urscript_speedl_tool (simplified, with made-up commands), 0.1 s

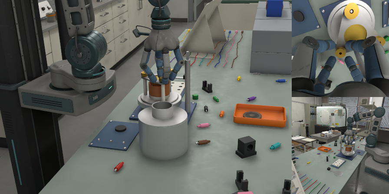R 37 418 1167, 0 100 0, 98 0 18, 38, tips 0 -29 158, 28 0 157, 0 28 158, -28 0 157. Base. Camera 567, -2 39 92, 100 4 0

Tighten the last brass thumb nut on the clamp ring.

speedl(in_tool([0.001, 0.001, 0.009, -0.01, 0.01, -2.25]), a=5)
rq_move(195)
set_thumb([0.000, 0.000, 0.000])
set_index([0.000, 0.000, 0.000])
set_middle([0.000, 0.000, 0.000])
set_ring([0.000, 0.000, 0.000])
set_base([0.000, 0.000, 0.00])
